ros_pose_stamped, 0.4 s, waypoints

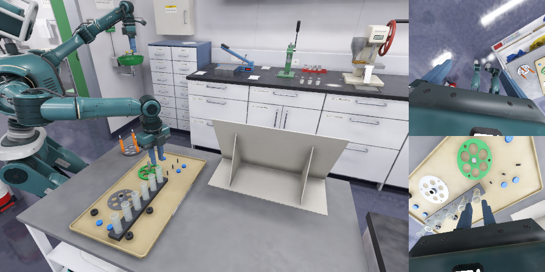R 479 -509 119, 0 0 -100, 90 43 0, 22. L 531 233 405, 0 0 -100, 0 -100 0, 110. Base. Camera 388 -1202 592, 33 81 -49, 92 -38 -2
right_pose: {position: {x: 0.4786, y: -0.5089, z: 0.1192}, orientation: {x: 0.534, y: 0.846, z: 0.001, w: 0.002}}
right_gripper: {position: 0.0223}
left_pose: {position: {x: 0.5307, y: 0.2332, z: 0.4045}, orientation: {x: 1.000, y: 0.001, z: 0.000, w: 0.000}}
left_gripper: {position: 0.1100}
base: {forward: 0.0000, left: 0.0000, turn_left: 0.000}

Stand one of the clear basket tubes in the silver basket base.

right_pose: {position: {x: 0.4794, y: -0.5086, z: 0.0739}, orientation: {x: 0.534, y: 0.845, z: -0.002, w: -0.003}}
right_gripper: {position: 0.0323}
left_pose: {position: {x: 0.5305, y: 0.2331, z: 0.4046}, orientation: {x: 1.000, y: 0.001, z: 0.000, w: 0.000}}
base: {forward: 0.0001, left: 0.0001, turn_left: 0.000}
